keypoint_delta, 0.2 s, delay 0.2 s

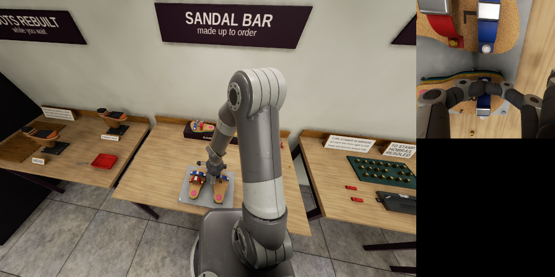R 38 821 392, 0 100 0, 17 0 99, 0, tips 0 -12 157, 30 118 163, 0 7 159, -30 121 160. Base. Camera 1702, 0 76 65, 100 0 0

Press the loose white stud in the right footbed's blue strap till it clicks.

R501522498500499499500499499t500502500i500497501m500496499r500488508 B500500500
